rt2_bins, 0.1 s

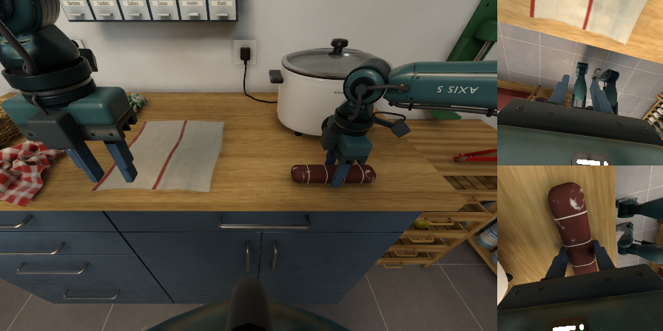R 463 -194 920, 0 0 -100, -100 0 0, 46. L 338 203 1041, 0 0 -100, 0 -100 0, 40. Base. Head 0 42. Camera 113 0 1258, 74 0 -67, 0 -100 0

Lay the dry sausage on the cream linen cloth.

0 128 131 136 128 127 128 156 128 128 128 128 128 128 161 128 128 128 128 128
